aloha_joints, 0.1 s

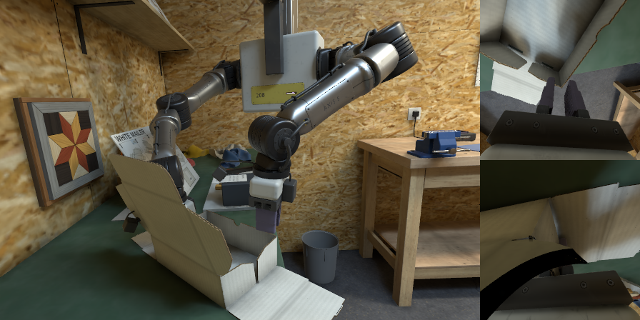R joints 70 7 -99 42 92 -74 53, 624 -82 23, -15 5 -99, -30 -95 0, 2. L joints 88 20 -119 67 107 -60 -46, 624 138 102, -3 -10 -99, -100 -4 4, 20. Torso joints 448. Base. Camera 1078 301 343, -88 -42 -22, -42 91 -6
[1.540, 0.353, -2.075, 1.168, 1.870, -1.042, -0.805, 0.22, 1.230, 0.124, -1.721, 0.740, 1.608, -1.284, 0.925, 0.03, 0.448, 0.000, 0.000, 0.000]

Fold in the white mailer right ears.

[1.548, 0.396, -2.084, 1.222, 1.901, -0.995, -0.565, 0.22, 1.228, 0.118, -1.721, 0.711, 1.606, -1.294, 0.818, 0.01, 0.449, 0.000, 0.000, 0.000]
